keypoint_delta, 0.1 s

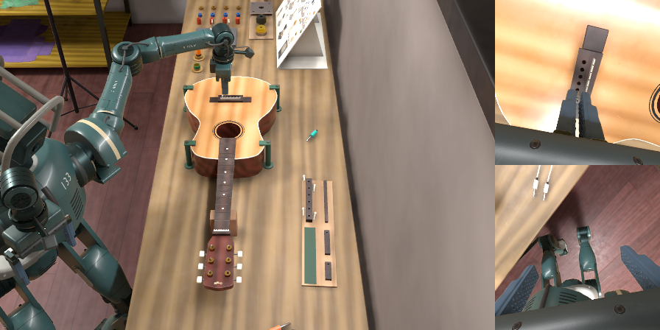R -429 980 752, 0 100 0, -61 0 -79, 110. L -100 1201 1615, -1 100 1, -3 1 -100, 6. Base. Camera 2132, -1 69 72, 100 2 0

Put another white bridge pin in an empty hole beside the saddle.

R500500500 L501509501501500506500500494 B500500500
